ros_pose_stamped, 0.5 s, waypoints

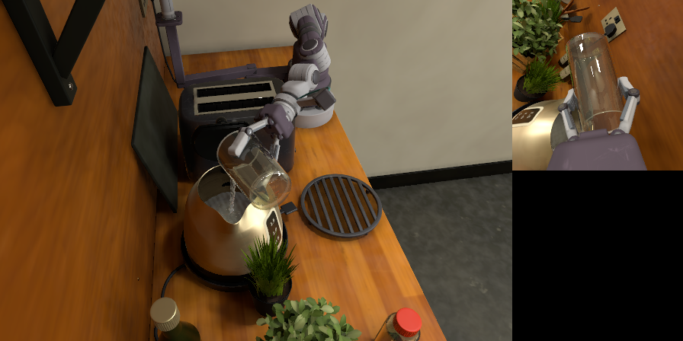R 483 -219 281, 76 -59 -26, -3 -44 90, 66. Camera 859 -257 662, -69 9 -72, 14 99 -2
pose: {position: {x: 0.4832, y: -0.2187, z: 0.2806}, orientation: {x: 0.766, y: 0.211, z: 0.364, w: 0.486}}
gripper: {position: 0.0664}

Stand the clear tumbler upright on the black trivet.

pose: {position: {x: 0.4760, y: -0.2270, z: 0.2914}, orientation: {x: 0.786, y: 0.116, z: 0.412, w: 0.446}}
gripper: {position: 0.0507}
